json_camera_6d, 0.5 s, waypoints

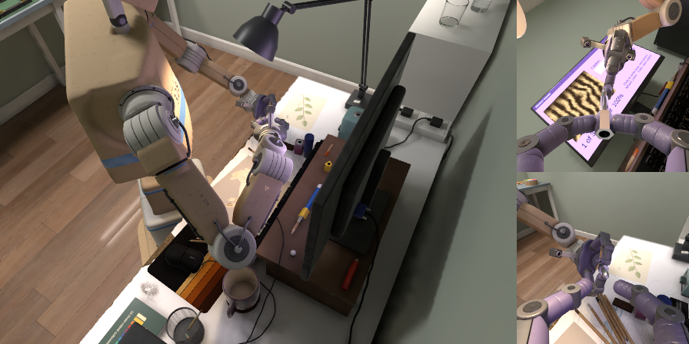R 37 -157 1100, 4 -46 88, 100 6 -2, 22, tips 0 -19 146, 0 19 147. L 46 -184 1158, 33 35 -88, -24 93 28, 11, tips 0 16 129, 0 -12 130. Base. Camera 1020, -3 -61 -79
{"right": {"position": [0.037, -0.157, 1.100], "rotation": [0.045, -0.883, -0.466, 0.998, 0.059, -0.017], "gripper": 0.022, "thumb": [0.000, -0.019, 0.146], "index": [0.000, 0.019, 0.147]}, "left": {"position": [0.046, -0.184, 1.158], "rotation": [-0.912, -0.121, -0.392, -0.244, 0.929, 0.280], "gripper": 0.011, "thumb": [0.000, 0.016, 0.129], "index": [0.000, -0.012, 0.130]}, "base": [0.000, 0.000, 0.000]}

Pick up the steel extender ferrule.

{"right": {"position": [0.036, -0.157, 1.102], "rotation": [0.058, -0.894, -0.445, 0.998, 0.067, -0.004], "gripper": 0.022, "thumb": [0.000, -0.019, 0.146], "index": [0.000, 0.019, 0.146]}, "left": {"position": [0.042, -0.181, 1.156], "rotation": [-0.920, -0.139, -0.366, -0.255, 0.922, 0.291], "gripper": 0.000, "thumb": [0.000, 0.013, 0.128], "index": [0.000, -0.005, 0.127]}, "base": [0.000, 0.000, 0.000]}
